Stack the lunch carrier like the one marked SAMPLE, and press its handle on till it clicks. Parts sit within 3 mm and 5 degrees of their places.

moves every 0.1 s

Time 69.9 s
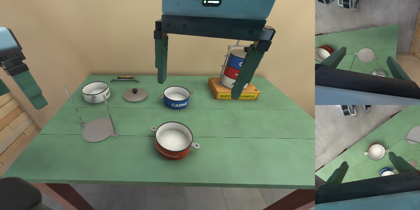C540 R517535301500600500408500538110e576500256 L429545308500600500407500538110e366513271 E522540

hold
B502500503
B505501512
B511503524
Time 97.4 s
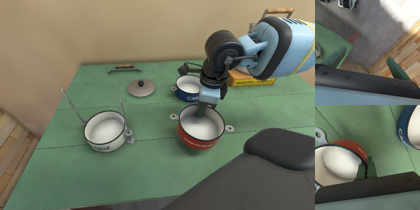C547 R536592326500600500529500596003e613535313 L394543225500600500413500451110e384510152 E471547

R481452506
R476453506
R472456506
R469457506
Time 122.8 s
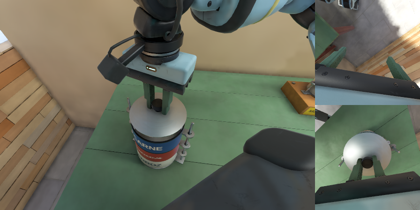C547 R500564302500600500412500548027e574512324 L395543225500600500413500451110e384510152 E471547

R500515500
R500510500
R500507500
R500503500
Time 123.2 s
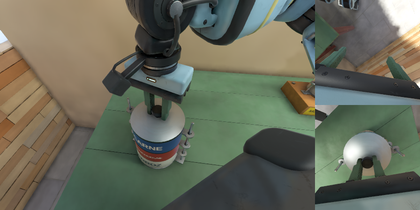C547 R500568302500600500412500548027e574515325 L395543225500600500413500451110e384510152 E471547

hold
hold
R500500500500500500523
hold
hold
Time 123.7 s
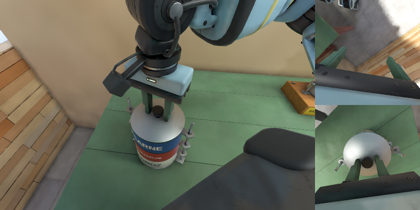C547 R500568303500600500412500548045e574515325 L395543225500600500413500451110e384510152 E471547

hold
hold
hold
R500494500e501493497
R500488500
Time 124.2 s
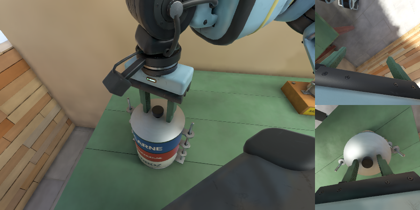C547 R500567302500600500412500548050e574514324 L395543225500600500413500451110e384510152 E471547

R500481499
R500478501
R502485508
R505495517
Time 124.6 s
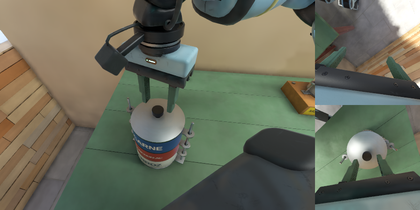C547 R501559304500600500412500548050e575511323 L395542225500600500413500451110e384510152 E471547

R508504530
R511510540500501500500
R512515546501504501500e519516502
R512516548501509503487e520514500
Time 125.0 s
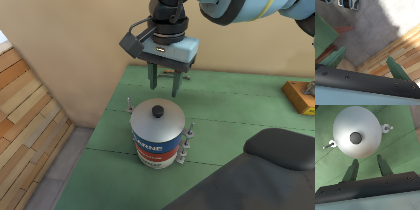C547 R505563319499600500413499550050e581517324 L395542225500600500413500451110e384510152 E471547

R511517549500516505500e520514499
R510518550500523507500
R509519549500526507500
R509519549499526508500
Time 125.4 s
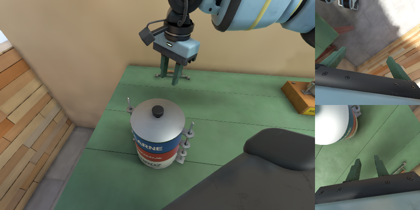C547 R510571341491600501433493574037e589524324 L395542225500600500413501451110e384510152 E471547

R509519549498526508500
R509519549497526508500
R508519549497526508500
R507520549496526508500e499509502
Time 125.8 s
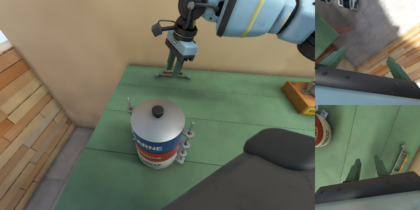C547 R514579362480598503467491594037e592530324 L395542225500600500413500451110e384510152 E471547

R507520548495525508500
R506520548495525508500
R506521548495523508500
R506522547495520507500
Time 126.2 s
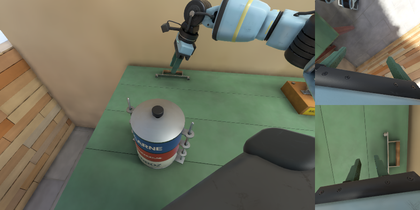C547 R518588383470595504504497600037e588536326 L394543225500600500413500451110e384510152 E471547

R505521542497512505500
R504520536
R502516523
R499511512
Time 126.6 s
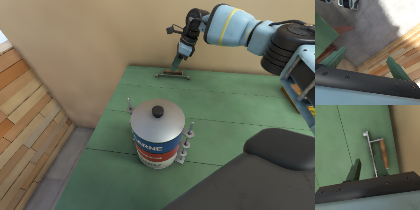C547 R520597398467594504514501599037e578541329 L395543225500600500413500451110e384510152 E471547

R499505505
hold
hold
hold
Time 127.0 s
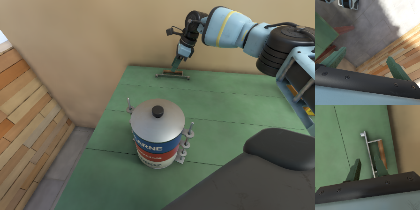C547 R520598399467594505514500599037e577542330 L394543225500600500413500451110e384510152 E471547

R499506501
R499513501
R499523501
R499529501
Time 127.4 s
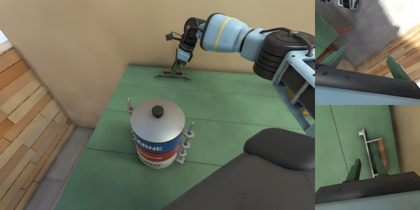C547 R520606399467594505514500599037e576545330 L394543225500600500413500451110e384510152 E471547

R500526500
R500517499
R499508494
R498503488
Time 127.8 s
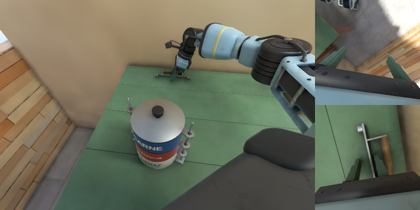C547 R519612397467594505514500599037e576549330 L394543225500600500413500451110e384510152 E471547

R498500480
R497499474
R496499470e524491494
R496500470
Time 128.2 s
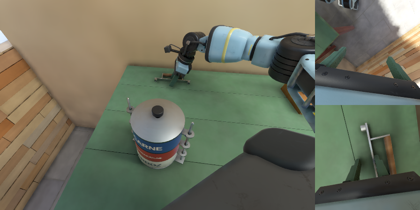C547 R518612386467594505514500599037e586546328 L395543225500600500413501451110e384510152 E471547

R496500470
R496500471
R497500476
R498500484
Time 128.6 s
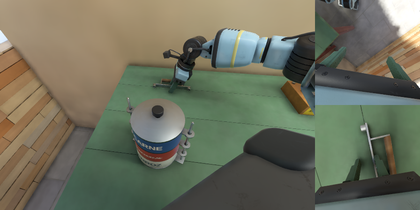C547 R516612375467594505514500599037e593544325 L395542225500600500413500451110e384510152 E471547

R499500492
hold
hold
hold
R500495501
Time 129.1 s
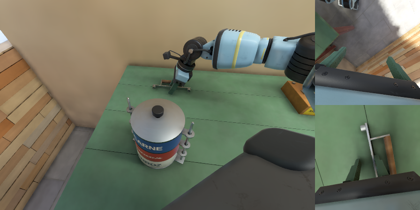C547 R516612374467594505514500599037e594544325 L395542225500600500413500451110e384510152 E471547

R501490503
R501485505500500498500
R502484507500500495500
R502488514499500491500
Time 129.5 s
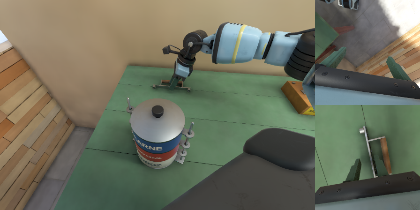C547 R517606376470595505514499599037e592542325 L395542225500600500413500451110e384510152 E471547

R503493521498500488500
R503493524498500486500
R504489523498500485500
R503486517498500487500
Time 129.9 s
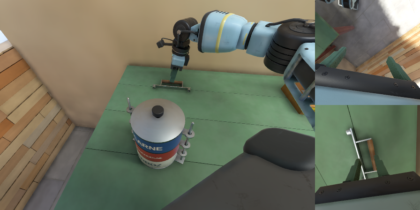C547 R518602386489599501514500599037e577539329 L395542225500600500413500451110e384510152 E471547

R503487510499500490500
R502493505500500493500
R501499502500500495500
hold
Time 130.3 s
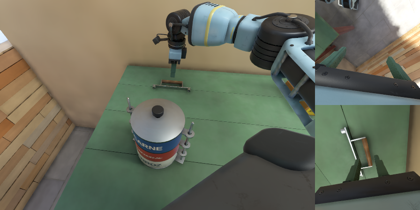C547 R519599388500600500514500599037e569537330 L395542225500600500413500451110e384510152 E471547

hold
hold
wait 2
R501506500
R501514500
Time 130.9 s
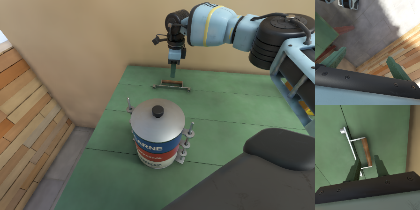C547 R519600388501600500514500599037e569537331 L395542225500600500413500451110e384510152 E471547

R500525500
R500530500
R500526500
R500517500
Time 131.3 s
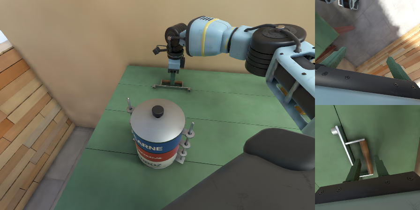C547 R520611388501600500514500599037e568543331 L395542225500600500413500451110e384510152 E471547

R500508500
hold
hold
R500501500500501500464
hold
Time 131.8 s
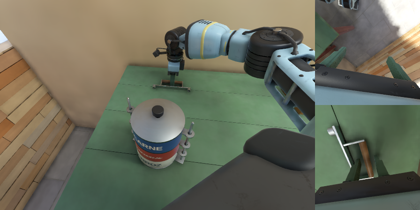C547 R519613388501600500514500599037e568544331 L395542225500600500413500451110e384510152 E471547

R500501500500500500500
hold
hold
hold
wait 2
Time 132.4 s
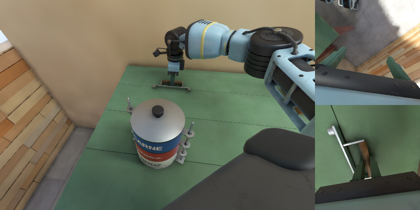C547 R520613388501600500515500599015e568544331 L395542225500600500413500451110e384510152 E471547

R500495500e499492500
R500488500e500490500
R499483499499502501500
R499483497498506501500
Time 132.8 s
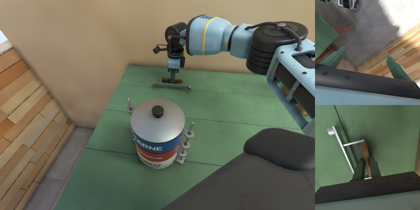C547 R519608388500600499517501599015e569541331 L394543225500600500413500451110e384510152 E471547

R499481492495512502500
R498481486492518503500
R497479482489523503500
R497477479488526502500
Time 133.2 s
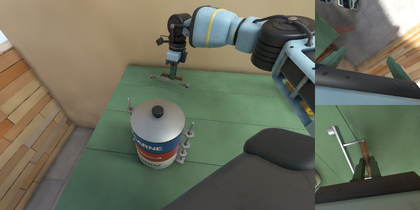C547 R518599382494599488544514589015e571538330 L394543225500600500413500451110e384510152 E471547

R496477478487526501500
R496477478486526500500
R497478478485526499500
R496478478485526499500
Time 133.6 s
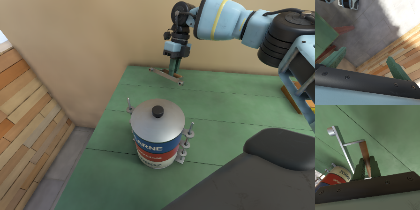C547 R517590372486595471575529560015e574535330 L394543225500600500413500451110e384510152 E471547

R496477477485525497500
R497477477484524496500
R496478477484524495500e507491497
R496479477483524494500
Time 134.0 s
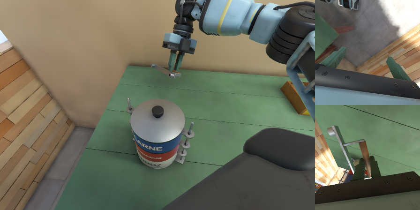C547 R515580362479588457592533522015e578533329 L394543225500600500413500451110e384511152 E471547

R496478476482523493500
R496478476482523492500
R495478477482522491500
R496478476481521491500
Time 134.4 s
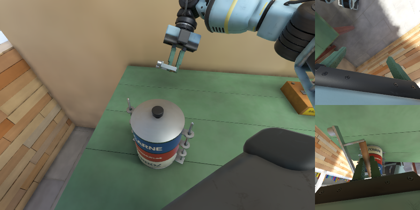C547 R513571352472577443596521481015e581531328 L394543225500600500413500451110e384511152 E471547

R496479476481520490500
R495479476481519489500
R495479476480518488500
R495479475479518487500
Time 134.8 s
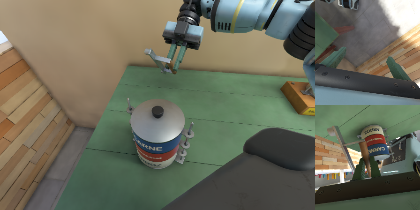C547 R510562341465564432587495452015e585529326 L394543225500600500413500451110e384511152 E471547

R495480476479517486500e508494496
R495480476479515486500e507493496
R495481475479514486500
R495481475478513485500
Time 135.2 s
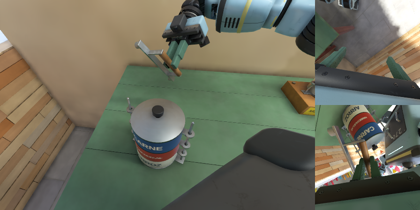C547 R508553330461549422570461440015e589526325 L395542225500600500413500451110e384510152 E471547

R495482475478512484500
R494482475478511483500
R494482474478511483500
R494484474477510483500
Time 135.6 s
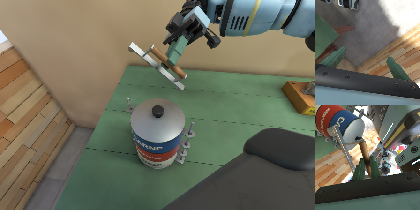C547 R506545319457532416546427449015e593525323 L395542225500600500413500451110e384510152 E471547

R494486474477508483500e506497497
R493488474477506482500e504495497
R492490473478505482500
R491494473478504482500
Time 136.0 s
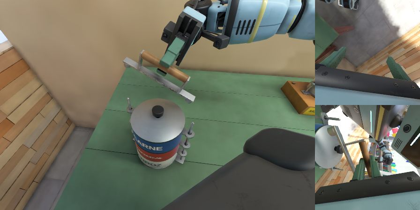C547 R502541307455514412519405475015e595524322 L395543225500600500413500451110e384510152 E471547

R492501477479503484500
R493507482481502486500
R496508490487501490500
R498507496492500493500
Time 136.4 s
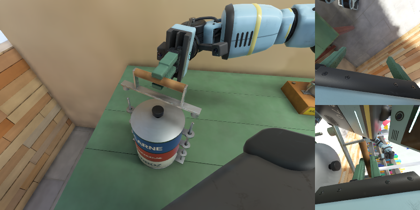C547 R499543301454501411501400498015e595526322 L395543225500600500413500451110e384510152 E471547

hold
R500501500
hold
hold
R499505499
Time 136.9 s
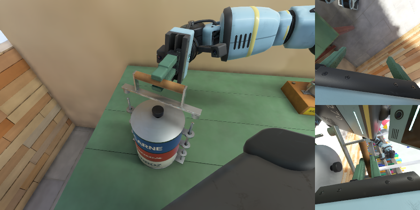C547 R499544301455501411499400500015e594527323 L395543225500600500413500451110e384510152 E471547

R498510498
R499512499499500500500
R500511500
R500509500
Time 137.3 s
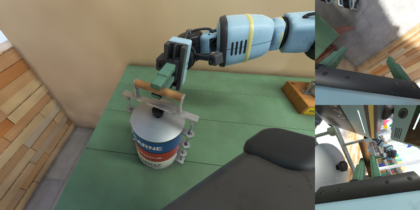C547 R499549300455500411499400501015e594529323 L395543225500600500413500451110e384510152 E471547

R500507500
hold
hold
hold
R500503500
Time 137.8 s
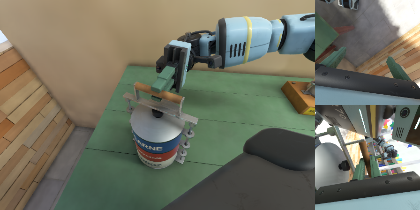C547 R499550300455500411499400501015e594529324 L395543225500600500413500451110e384510152 E471547

R500506500e499497500
R500509500e497499501
R500511500e499503501
R500515500
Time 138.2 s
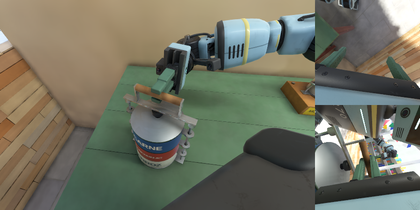C547 R499551301455498411500400502015e593530324 L395543225500600500413500451110e384510153 E471547

R500517500
R500517500
hold
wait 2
R500512500
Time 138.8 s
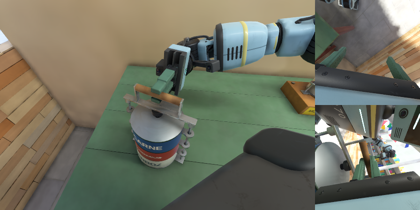C547 R499551301455496411502400504015e593531325 L394543225500600500413501451110e384510153 E471547

R500507500
R500502500
R500498500
R500496500
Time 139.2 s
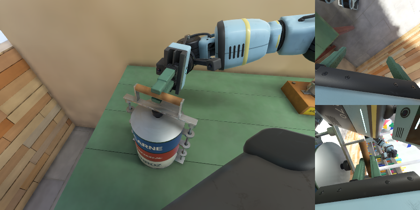C547 R499551300455499411499400501015e593529324 L395542225500600500413500451110e384510152 E471547

hold
hold
hold
hold
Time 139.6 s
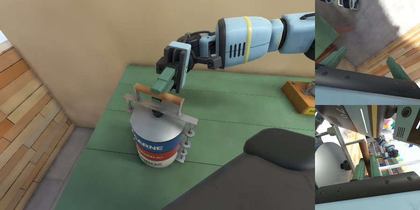C547 R499551300455501411499400500015e593529323 L395542225500600500413500451110e384510152 E471547

hold
hold
R500500500
R500502500499500500521
hold
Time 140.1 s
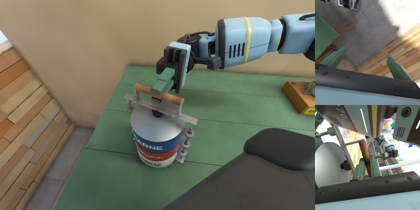C547 R499551300455500411499400500018e593529324 L395542225500600500413500451110e384510152 E471547

R500501499500500500500
hold
hold
hold
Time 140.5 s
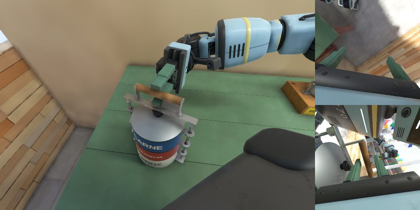C547 R499551300455500411499400500036e593529324 L395543225500600500413500451110e384510152 E471547

R500501500
hold
hold
R503500505
R506499511
